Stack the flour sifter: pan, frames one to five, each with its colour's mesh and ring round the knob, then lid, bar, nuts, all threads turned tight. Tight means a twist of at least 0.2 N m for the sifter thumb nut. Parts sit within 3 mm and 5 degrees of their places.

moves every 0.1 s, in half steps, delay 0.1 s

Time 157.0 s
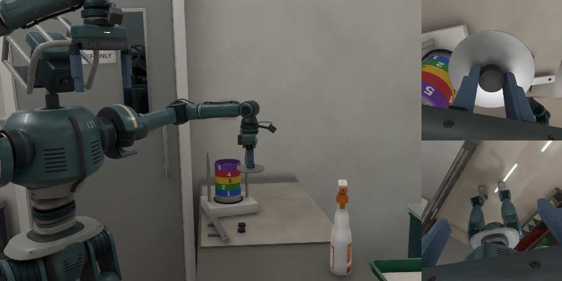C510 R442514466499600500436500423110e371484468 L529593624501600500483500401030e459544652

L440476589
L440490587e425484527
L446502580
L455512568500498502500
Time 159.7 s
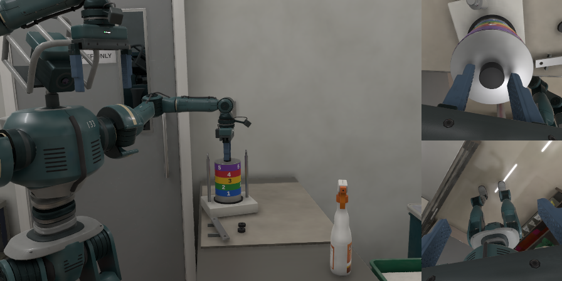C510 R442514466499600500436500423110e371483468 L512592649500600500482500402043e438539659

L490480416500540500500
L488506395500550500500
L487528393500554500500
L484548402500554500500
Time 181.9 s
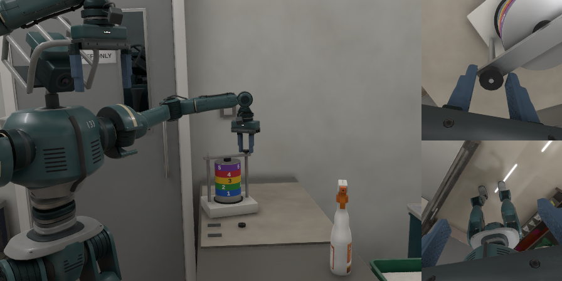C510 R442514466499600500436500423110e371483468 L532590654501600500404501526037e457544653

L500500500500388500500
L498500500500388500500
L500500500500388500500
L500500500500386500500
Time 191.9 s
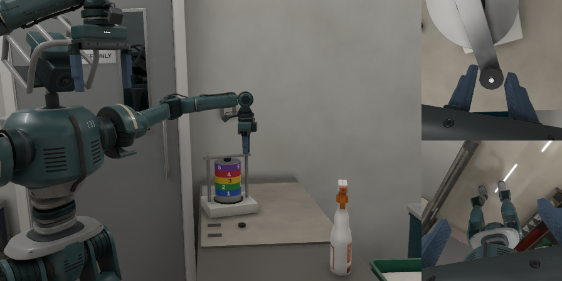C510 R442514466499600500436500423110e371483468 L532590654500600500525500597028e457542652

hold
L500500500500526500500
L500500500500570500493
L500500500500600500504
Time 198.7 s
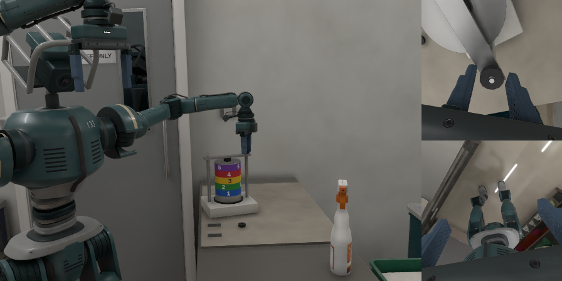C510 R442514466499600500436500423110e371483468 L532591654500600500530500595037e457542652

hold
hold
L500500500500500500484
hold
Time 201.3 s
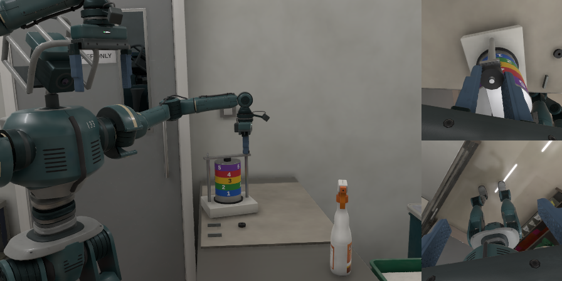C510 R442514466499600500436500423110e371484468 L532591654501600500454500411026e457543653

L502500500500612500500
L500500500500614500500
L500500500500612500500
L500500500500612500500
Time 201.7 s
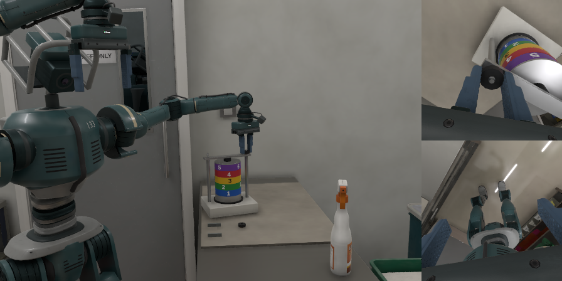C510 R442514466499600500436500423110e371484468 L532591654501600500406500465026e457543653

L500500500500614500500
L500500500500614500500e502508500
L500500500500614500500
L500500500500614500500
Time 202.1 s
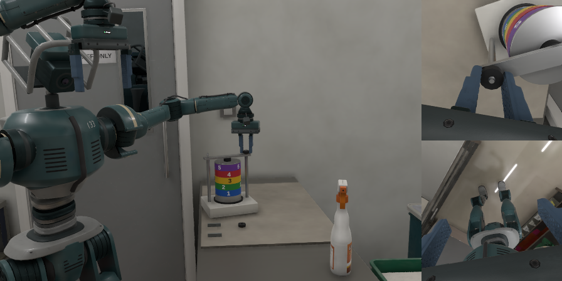C510 R442514466499600500436500423110e371483468 L532591654500600499416501555026e457544653

L500500500500614500500
L500500500500612500500
L500500500500588500500
L500500500500542500500
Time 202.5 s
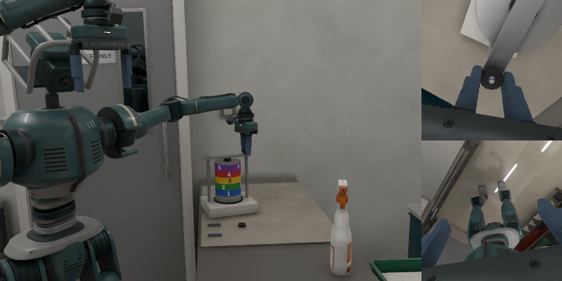C510 R442514466499600500436500423110e371483468 L532591654500600500478500598026e457544652

hold
hold
L500500500500500500511
hold
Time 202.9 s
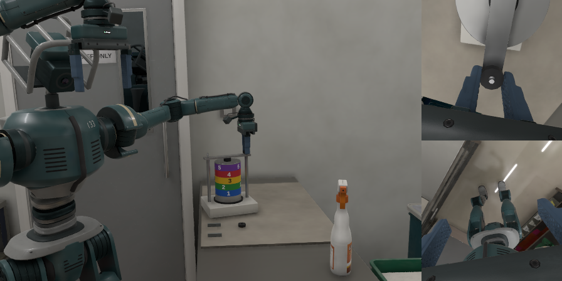C510 R442514466499600500436500423110e371483468 L532591654500600500483500599028e457544652

hold
hold
L500500500500492500500
L500500500500458500500
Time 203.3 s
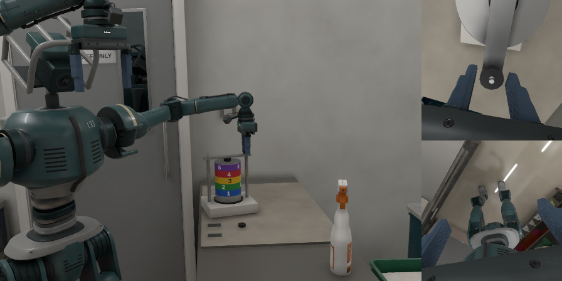C510 R442514466499600500436500423110e371483468 L532591654500600500483500598037e457544652

L500500500500420500500
L500500500500400500500
L500500500500398500500
L500500500500398500500e502504500
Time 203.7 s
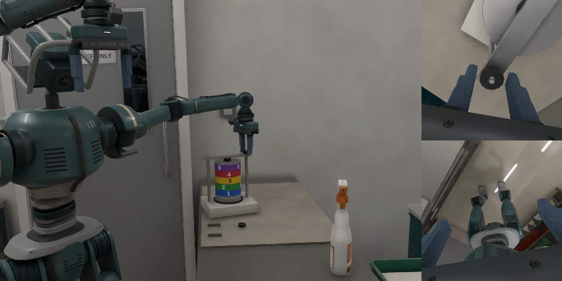C510 R442514466499600500436500423110e371483468 L532591654500600499431501573037e457544652

L500500500500396500500
L500500500500396500500
L500500500502394500500
L500500500500396500500
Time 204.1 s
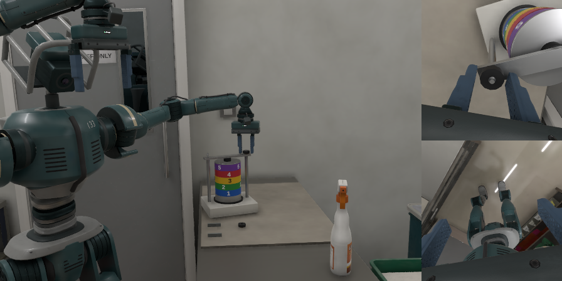C510 R442514466499600500436500423110e371483468 L532591654500600500400500504037e457544653

L500500500500398500500
L500500500500398500500
L500500498500396500500
L500500500500398500500
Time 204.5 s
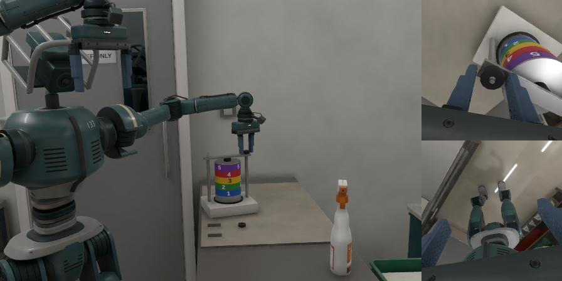C510 R442514466499600500436500423110e371483468 L532591654501600500425500433037e457543652

L500500500500398500500e502506500
L500500500500396500500
L500500500500396500500
L500500500500398500500
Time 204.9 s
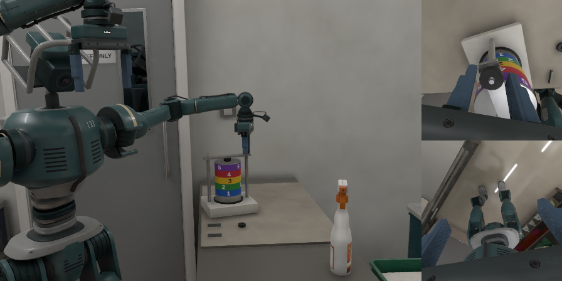C510 R442514466499600500436500423110e371483468 L532591654500600500502500400037e457543652

L500500500500396500500
L500500500500398500500
L500500500500396500500
L500500500500396500500
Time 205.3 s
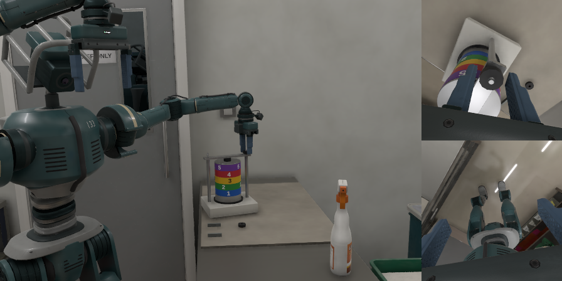C510 R442514466499600500436500423110e371483468 L532591654500600500571500430037e457543652

L500500500500406500500
L500500500500440498500
hold
hold
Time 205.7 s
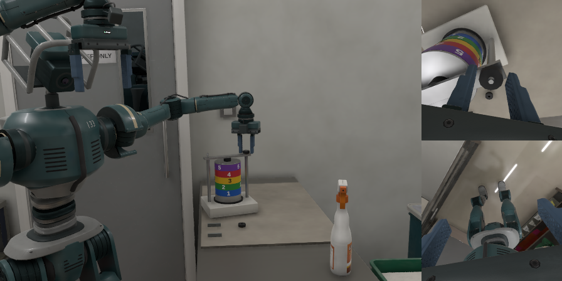C510 R442514466499600500436500423110e371483468 L532591654500600500595500469037e457542652

L500500500500500500485
hold
hold
hold
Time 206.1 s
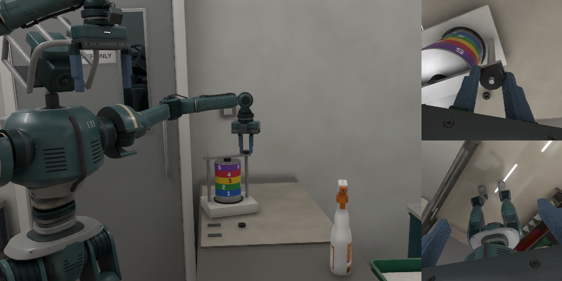C510 R442514466499600500436500423110e371483468 L532591654500600500595500469027e457542652

L500500500498508500500
L500500500498546500494
L500500500500584500500
L500500500500602500500
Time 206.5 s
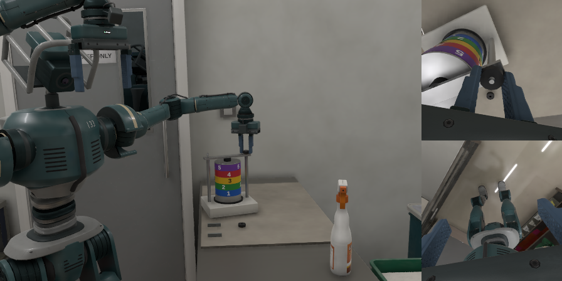C510 R442514466499600500436500423110e371483468 L532591654500600500586500448027e457542652

L500500500500608500500
L500500500500608500500
L500500500500608500500e504510501
L500500500500608500500
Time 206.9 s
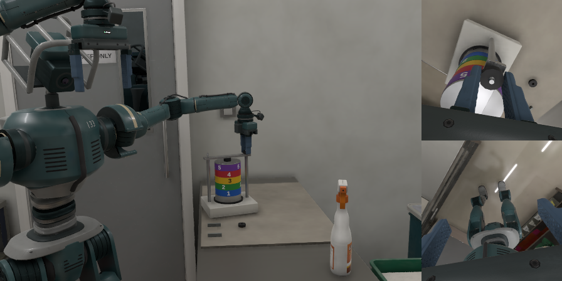C510 R442514466499600500436500423110e371483468 L532591654501600500514500401027e457543653

L500500500500608500500
L500500500500608500500
L500500500500608500500
L500500500500608500500
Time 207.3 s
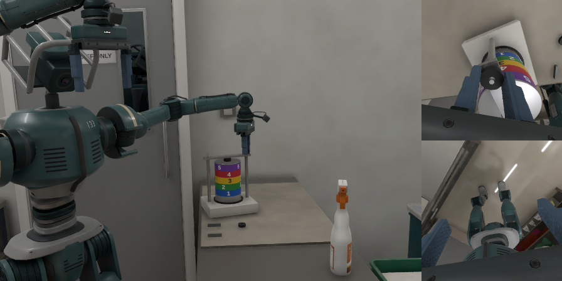C510 R442514466499600500436500423110e371483468 L532591654501600500439500421027e457543653

L500500500500608500500
L500500500500606500500
L500500500500608500500
L500500500500608500500
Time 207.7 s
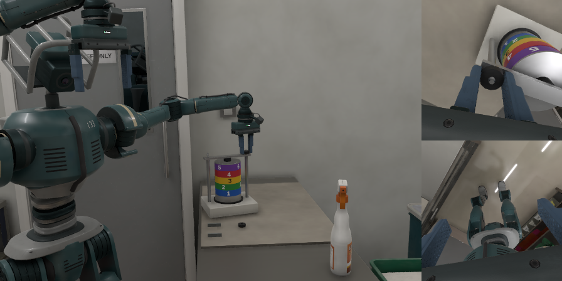C510 R442514466499600500436500423110e371483468 L532591654501600500402500478027e457543653

L500500500500612500500
L500500500500614500500
L500500500500606500500
L500500500500570500500
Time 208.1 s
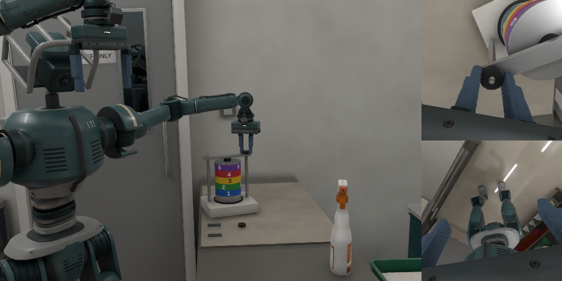C510 R442514466499600500436500423110e371483468 L532591654500600500419500559026e457544653

hold
hold
hold
L498500498500508500515
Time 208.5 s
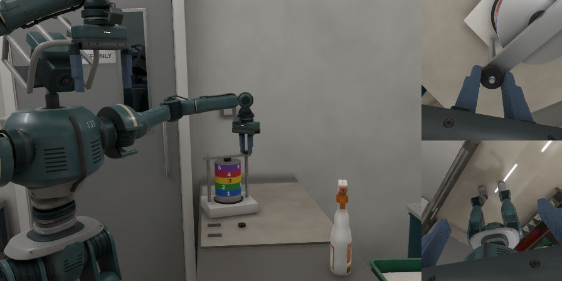C510 R442514466499600500436500423110e371483468 L532591654500600500426501567026e457544652

hold
hold
hold
hold
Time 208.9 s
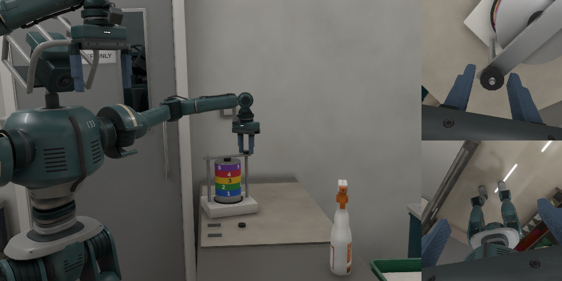C510 R442514466499600500436500423110e371483468 L532591654500600500428500570041e457544653

hold
L500480500
L499462496500496500500
L491466474500484500500e498502502
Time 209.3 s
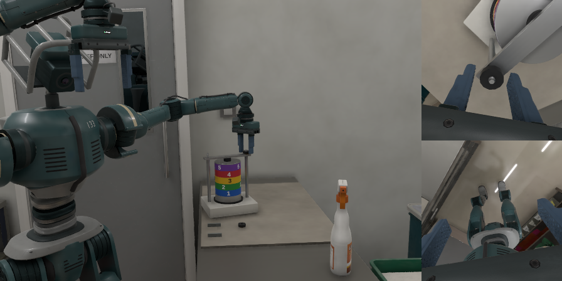C510 R442514466499600500436500423110e371483468 L532587654500600499428501569041e457543652

L486482452500472500500e493502505
L488500440500466500500e491502504
L492518441500466500500
L499532440500466500500
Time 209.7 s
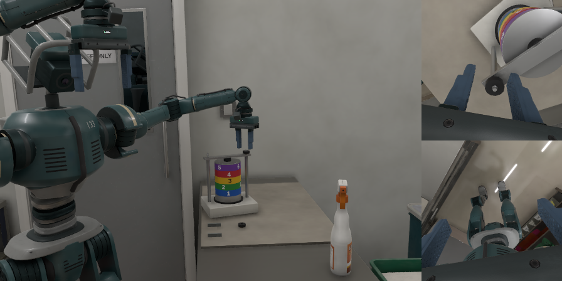C510 R442514466499600500436500423110e371484468 L529586644501600500416501554041e456544653

L503540441500464500500
L506548442500464500500
L508554444500466500500
L502562445498464500500
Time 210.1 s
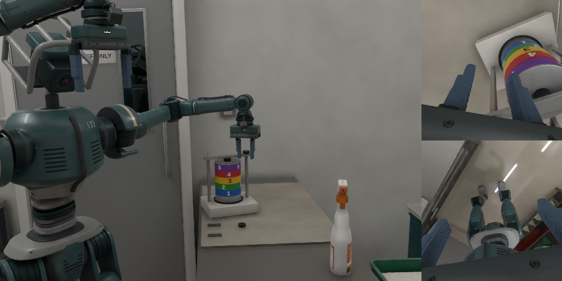C510 R442514466499600500436500423110e371484468 L530595631501600501405501530041e458545652

L495566448498464500500
L486570450500466500500
L480572449500466500500
L477574448500464500500
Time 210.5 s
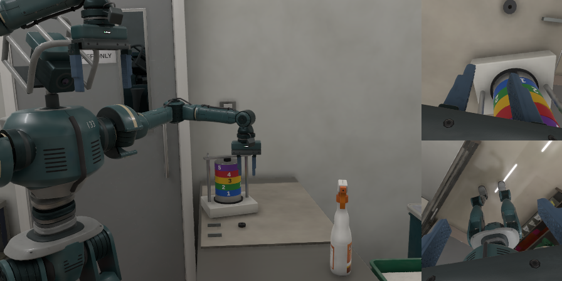C510 R442514466499600500436500423110e371484468 L529610620501600500400501504041e461545651

L479572448498464500500
L480572449498466500500
L484570450500466500500
L489570457500472500500
